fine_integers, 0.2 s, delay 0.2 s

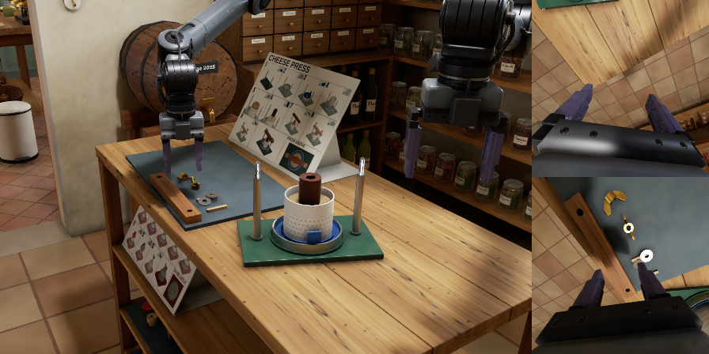R 341 -315 922, 0 0 -100, -81 58 0, 60. L 379 319 1111, 0 0 -100, -57 82 0, 94. Base. Camera 1065 595 1399, -68 -61 -40, -67 74 1
34124,-31547,92187,-14366,27925,-28,5998,37885,31916,111054,-9341,29994,-67,9400,0,0,0

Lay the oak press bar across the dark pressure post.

34993,-36418,90555,-18169,25624,-10,5997,37911,31902,111052,-9342,29996,-65,9400,-20,-19,2
